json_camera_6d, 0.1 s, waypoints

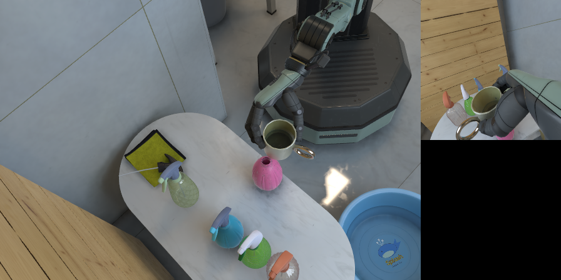R 168 -4 1044, 18 96 22, -98 17 6, 70, tips 18 13 148, 27 101 150, 5 102 150, -16 98 145. Camera 1607, -15 -45 -88
{"arm": {"position": [0.168, -0.004, 1.044], "rotation": [-0.022, 0.226, -0.974, -0.983, 0.173, 0.062], "gripper": 0.070, "thumb": [0.018, 0.013, 0.148], "index": [0.027, 0.101, 0.150], "middle": [0.005, 0.102, 0.150], "ring": [-0.016, 0.098, 0.145]}}

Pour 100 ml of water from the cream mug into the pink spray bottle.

{"arm": {"position": [0.188, 0.025, 1.015], "rotation": [-0.148, 0.139, -0.979, -0.988, 0.025, 0.153], "gripper": 0.055, "thumb": [0.020, 0.052, 0.140], "index": [0.026, 0.078, 0.147], "middle": [0.005, 0.090, 0.149], "ring": [-0.016, 0.094, 0.145]}}
